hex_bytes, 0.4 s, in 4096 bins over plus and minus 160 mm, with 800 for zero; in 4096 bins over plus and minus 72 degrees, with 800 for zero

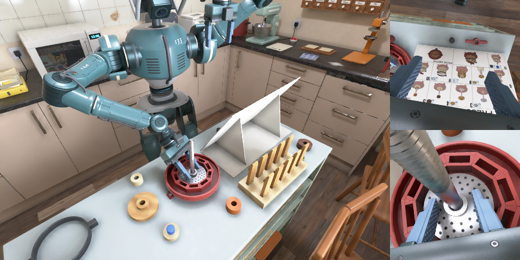R -22 564 469, 56 73 -39, -58 1 -82, 45. L 84 208 784, -3 100 4, 83 0 55, 87. Base. Camera 617, -1 63 78, 100 2 0

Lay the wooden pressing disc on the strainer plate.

7B98DD5FD7CB7DF8365E9380B2C7BA8448B95A2358800800800
